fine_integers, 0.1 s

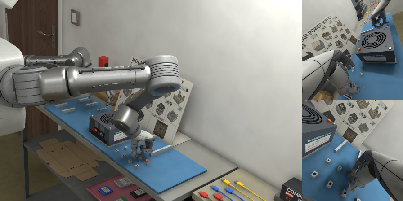R 562 -224 31, 0 0 -100, 100 -1 0, 2, tips 17 37 122, 19 64 124, 7 47 80, -11 43 71. L 635 164 107, 0 1 -100, -63 78 0, 62, tips 12 -12 134, 25 -90 135, 6 -90 135, -11 -90 131. Base. Camera -435 -1270 922, 64 65 -41, 74 -67 9
56212,-22406,3068,-22320,-22080,-71,227,1738,3677,12237,1858,6380,12424,712,4668,7976,-1073,4337,7102,63476,16392,10681,-10530,29593,84,6168,1224,-1191,13403,2500,-8952,13524,610,-9005,13545,-1120,-9007,13133,0,0,0

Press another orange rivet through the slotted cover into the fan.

56213,-22403,3077,-22320,-22083,-71,33,1838,4177,12237,1958,5780,12424,706,4675,7993,-1076,4352,7038,63489,16382,10675,-10528,29592,83,6147,1219,-1173,13401,2495,-8914,13551,607,-9010,13541,-1117,-8964,13129,1,-4,-3
